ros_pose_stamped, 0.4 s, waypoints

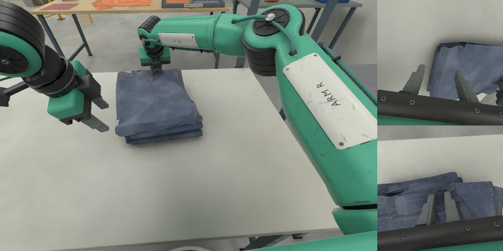R 827 47 889, 46 6 -89, 11 -99 -1, 17. L 458 160 978, 30 -17 -94, 95 10 29, 55. Base. Head -7 46. Camera 135 -8 1257, 69 -8 -72, -12 -99 0
right_pose: {position: {x: 0.8270, y: 0.0473, z: 0.8891}, orientation: {x: -0.969, y: -0.053, z: -0.239, w: 0.020}}
right_gripper: {position: 0.0165}
left_pose: {position: {x: 0.4582, y: 0.1602, z: 0.9784}, orientation: {x: 0.668, y: 0.723, z: 0.039, w: 0.171}}
left_gripper: {position: 0.0548}
base: {forward: 0.0000, left: 0.0000, turn_left: 0.000}
head: {pan: -0.120, tilt: 0.800}

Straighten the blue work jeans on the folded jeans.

right_pose: {position: {x: 0.8301, y: 0.0384, z: 0.8868}, orientation: {x: -0.970, y: -0.054, z: -0.237, w: 0.018}}
right_gripper: {position: 0.0164}
left_pose: {position: {x: 0.4584, y: 0.1591, z: 0.9785}, orientation: {x: 0.668, y: 0.723, z: 0.041, w: 0.171}}
base: {forward: 0.0000, left: -0.0003, turn_left: 0.000}
